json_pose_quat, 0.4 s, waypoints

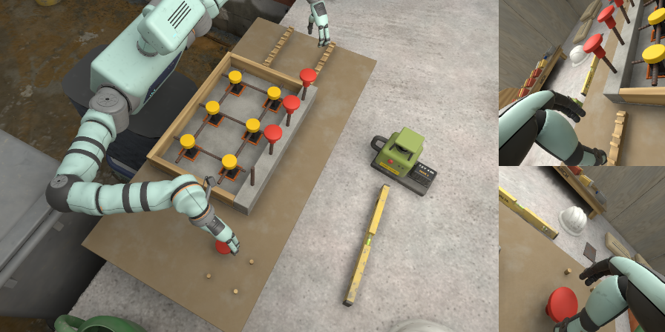R 652 -380 281, 0 0 -100, 97 -23 0, 68, tips 13 -1 105, 18 80 106, 3 79 105. L 587 346 363, 0 0 -100, -82 57 0, 54, tips 13 -6 104, 17 -73 105, 4 -73 105. Base. Camera 843 -592 1217, -22 41 -88, 88 48 0
{"right": {"position": [0.652, -0.380, 0.281], "rotation": [0.000, 0.784, 0.621, -0.001], "gripper": 0.068, "thumb": [0.013, -0.001, 0.105], "index": [0.018, 0.080, 0.106], "middle": [0.003, 0.079, 0.105]}, "left": {"position": [0.587, 0.346, 0.363], "rotation": [0.001, 0.464, -0.886, 0.000], "gripper": 0.054, "thumb": [0.013, -0.006, 0.104], "index": [0.017, -0.073, 0.105], "middle": [0.004, -0.073, 0.105]}, "base": [0.000, 0.000, 0.000]}

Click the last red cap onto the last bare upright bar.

{"right": {"position": [0.653, -0.386, 0.271], "rotation": [0.001, 0.792, 0.611, -0.002], "middle": [0.004, 0.080, 0.106]}, "left": {"index": [0.017, -0.072, 0.105]}}
